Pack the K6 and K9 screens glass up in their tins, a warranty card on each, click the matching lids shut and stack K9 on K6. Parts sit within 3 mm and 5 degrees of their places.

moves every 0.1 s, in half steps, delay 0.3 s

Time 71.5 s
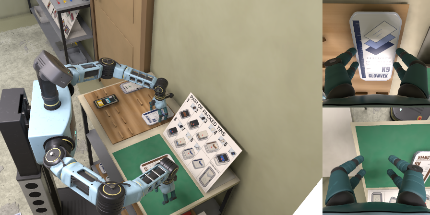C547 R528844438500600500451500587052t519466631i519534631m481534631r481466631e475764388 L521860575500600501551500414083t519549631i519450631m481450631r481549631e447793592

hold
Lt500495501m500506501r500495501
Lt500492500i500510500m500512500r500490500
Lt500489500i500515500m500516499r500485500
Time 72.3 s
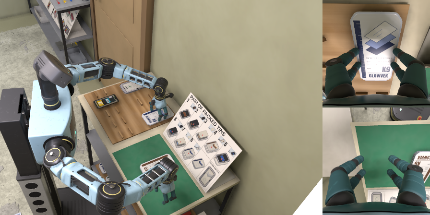C547 R528844438500600500451500587052t519466631i519534631m481534631r481466631e475764388 L521859576500600500551500414072t519543631i519456631m481456631r481543631e446793592

L465440553
L448456581498500501500
L438474600
L433490607
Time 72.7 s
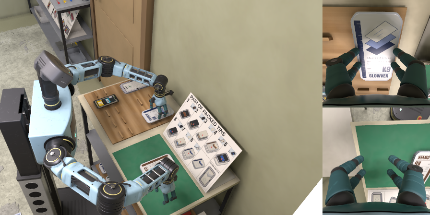C547 R528844438500600500451500587052t519466631i519534631m481534631r481466631e475764388 L520854577500600500551500414072t519544631i519456631m481456631r481544631e445792593

L432498608
L432498605
L437498598
L444498585
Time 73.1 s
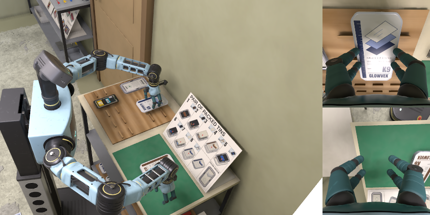C547 R528844438500600500451500587052t519466631i519534631m481534631r481466631e475764388 L509850595500600499551499414072t519544631i519456631m481456631r481544631e433788604

L454500571
L466498551
L480498529
hold
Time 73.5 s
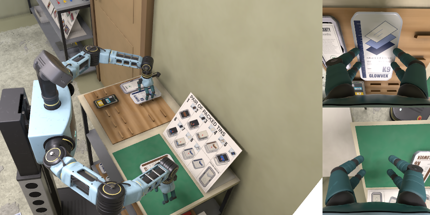C547 R528844438500600500451500587052t519466631i519534631m481534631r481466631e475764388 L501850609500600499551499414072t519544631i519456631m481456631r481544631e425787608

hold
hold
hold
Lt500488500i500523498m500524498r500476498
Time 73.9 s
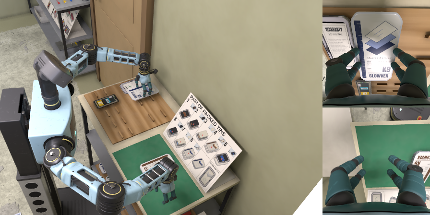C547 R528844438500600500451500587052t519466631i519534631m481534631r481466631e475764388 L497850614500600499551500414072t519544631i519456631m481456631r481544631e421786610

Lt500482499i500531495m500532495r500467495
Lt500481498i500532495m500533494r500466494
hold
Li500532495
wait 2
L482500526
L465502556
L445504587
L434506605
L436512604502498499500
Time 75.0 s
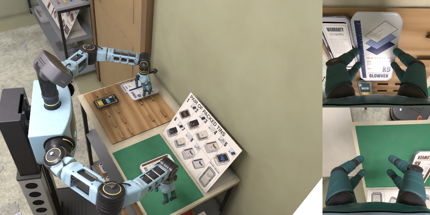C547 R528844438500600500451500587052t519466631i519534631m481534631r481466631e475764388 L496850617500600499551500414072t519544631i519457631m481456631r481544631e420786610

L443520591
L461532562
L476538536
L489532513
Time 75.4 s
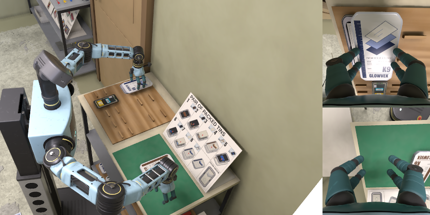C547 R528844438500600500451500587052t519466631i519534631m481534631r481466631e475764388 L486852634500600499551499414072t519544631i519457631m481456631r481544631e413784612

hold
hold
hold
hold
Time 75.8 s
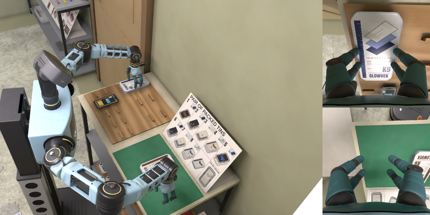C547 R528844438500600500451500587052t519466631i519534631m481534631r481466631e475764388 L483858638500600500551500414072t519544631i519457631m481456631r481544631e413785612

L499502498
L500504500500502500500
L500508500
L499508498
L499510498
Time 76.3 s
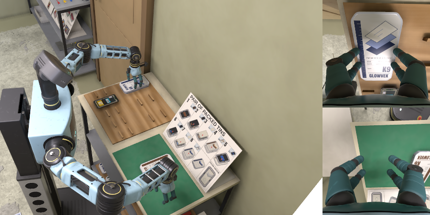C547 R528844438500600500451500587052t519466631i519534631m481534631r481466631e475764388 L483858638500600500551500414072t519544631i519457631m481456631r481544631e413786612

L499510498
L499512498
L497516499
L497522499
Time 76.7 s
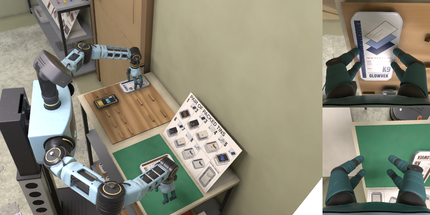C547 R528844438500600500451500587052t519466631i519534631m481534631r481466631e475764388 L483860639500600500551500414072t519544631i519457631m481456631r481544631e413786612

L497524499
hold
L497522499
hold
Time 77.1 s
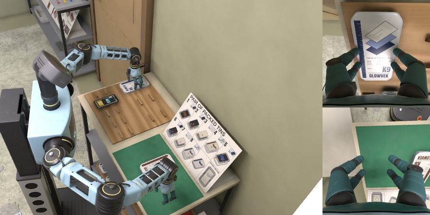C547 R527844438500600500451500587052t519466631i519534631m481534631r481466631e475764388 L483860639501600500551500414072t519544631i519456631m481456631r481544631e414787612

hold
L498492496
L498464488500500500500
L498446455
L496436418502502499500
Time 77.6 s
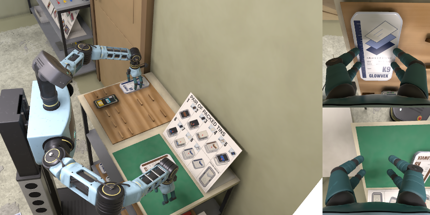C547 R527844438500600500451500587052t519466631i519534631m481534631r481466631e475764388 L483860638500600500551500414072t519544631i519456631m481456631r481544631e414787612

L493452383
L494468364500502500500
L497482358498502501500
L497488358
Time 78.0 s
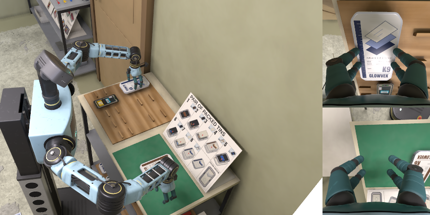C547 R528844438500600500451500587052t519466631i519534631m481534631r481466631e475764388 L483852628501600501550501414072t519544631i519456631m481456631r481544631e408783613

L497488358496502502500
L497488358e521502497
L498488355497502499500
L499490357497502499500
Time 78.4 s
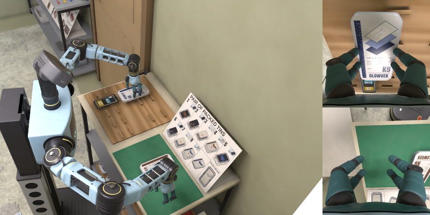C547 R528844438500600500451500587052t519466631i519534631m481534631r481466631e475764388 L483850606500600501549501413072t519544631i519456631m481456631r481544631e407783613

L504490357
L512492359498502501500
L521492359498502501500
L527494362
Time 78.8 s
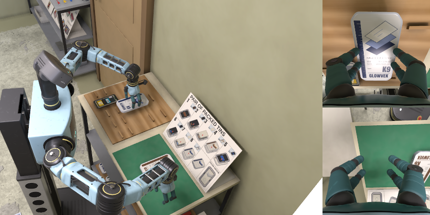C547 R528844438500600500451500587052t519466631i519534631m481534631r481466631e475764388 L483848583501600501549500413072t519544631i519456631m481456631r481544631e413784612

L535494364
L543496367
L549496368
L554498370
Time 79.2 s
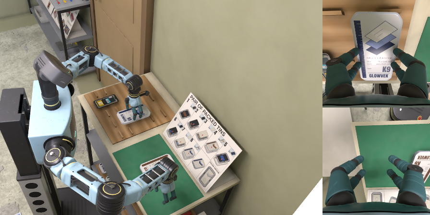C547 R528844438500600500451500587052t519466631i519534631m481534631r481466631e475764388 L488848560500600501548500412072t519544631i519456631m481456631r481544631e427789607

L555498372
L556498373
L553496380
L549498389
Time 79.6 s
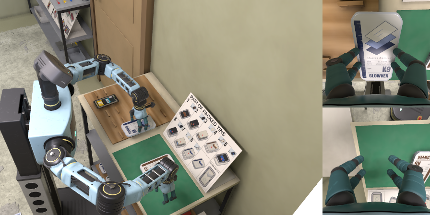C547 R528844438500600500451500587052t519466631i519534631m481534631r481466631e475764388 L496848539500600500548501412072t519544631i519456631m481456631r481544631e444794594

L542498406
L534498424
L520498453
hold
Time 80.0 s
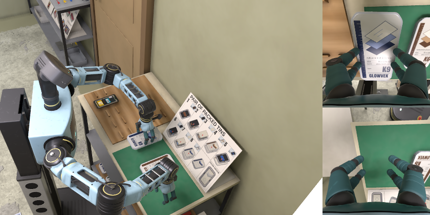C547 R528844438500600500451500587052t519466631i519534631m481534631r481466631e475764388 L505848520499600501548501412072t519544631i519456631m481456631r481544631e456795579

L502498495
hold
hold
hold
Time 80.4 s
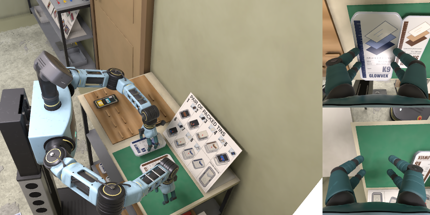C547 R528844438500600500451500587052t519466631i519534631m481534631r481466631e475764388 L508848514500600500548500412072t519544631i519456631m481456631r481544631e459795573

hold
hold
L497498504
hold
L497498504
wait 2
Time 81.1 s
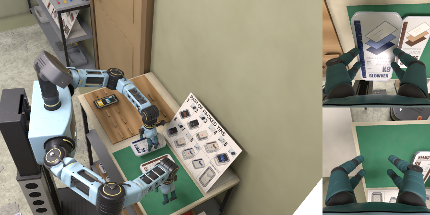C547 R528844438500600500451500587052t519466631i519534631m481534631r481466631e475764388 L508848514500600500548500412072t519544631i519456631m481456631r481544631e459795573

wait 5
L513502474
L529504445
L548508412
L556510394500502500500
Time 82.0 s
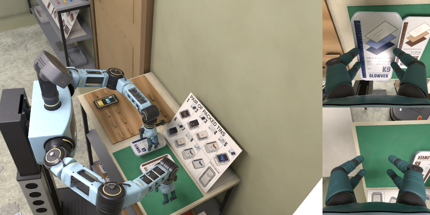C547 R528844438500600500451500587052t519466631i519534631m481534631r481466631e475764388 L508848514500600500548500412072t519544631i519456631m481456631r481544631e459795573

L557514391
L549520402
L535532431
L519540460
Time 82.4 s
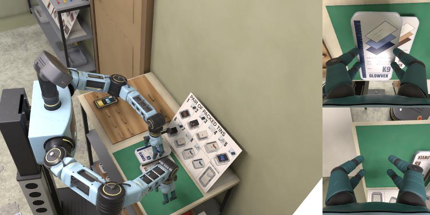C547 R528844438500600500451500587052t519466631i519534631m481534631r481466631e475764388 L517850499499600500547501412072t519544631i519456631m481456631r481544631e465793554

L507538483
L502528495
L499516498
hold
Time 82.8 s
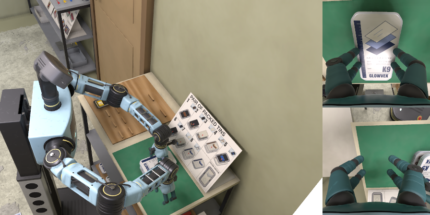C547 R528844438500600500451500587052t519466631i519534631m481534631r481466631e475764388 L522856490499600500547501412072t519544631i519456631m481456631r481544631e465793540

hold
hold
hold
Lt500484499i500529496m500530496r500470496
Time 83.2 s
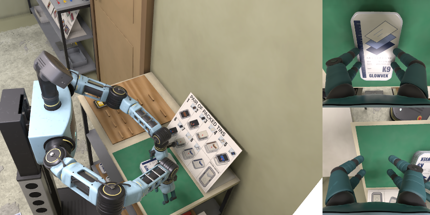C547 R528844438500600500451500587052t519466631i519534631m481534631r481466631e475764388 L522858489500600500547500412072t519544631i519456631m481456631r481544631e465794540

Lt500496501i500512501m500513501r500487501
Lt500509501i500493501m500493501r500507501
Lt500514500i500486500m500486500r500514500
Lt500516499i500483499m500483499r500516499
Lt500512499i500483498m500483498r500516498
Lt500503500i500492499m500492499r500508499
Lt500499500i500499500m500499500r500501500
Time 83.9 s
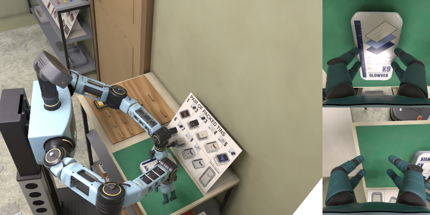C547 R528844438500600500451500587052t519466631i519534631m481534631r481466631e475764388 L522858489500600500547500412081t519550632i519453632m481453632r481547632e465794540

Lr500498500
Li500503500m500503500
L496496502r500498500
L496494502
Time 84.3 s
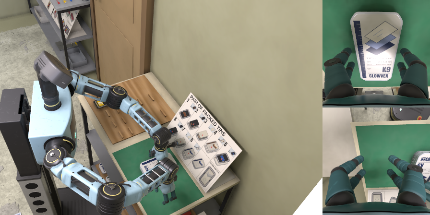C547 R528844438500600500451500587052t519466631i519534631m481534631r481466631e475764388 L522858489500600500547500412104t519559631i519439631m481439631r481560631e465794540

L496478502
L496454502
L495426507
L490402515
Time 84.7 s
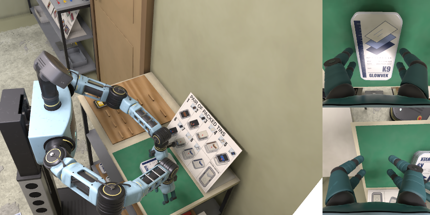C547 R528844438500600500451500587052t519466631i519534631m481534631r481466631e475764388 L522857489500600500547500412100t519558631i519442631m481442631r481558631e465794540

L482394526
L476398536
L473414542
L475430541
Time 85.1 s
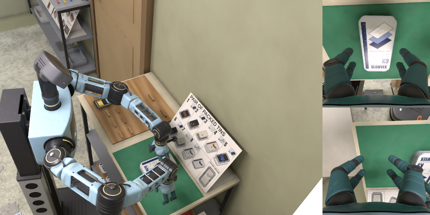C547 R528844438500600500451500587052t519466631i519534631m481534631r481466631e475764388 L521843491501600500547500412100t519558631i519442631m481442631r481558631e466789545

L479450532
L486472521
hold
L496496505
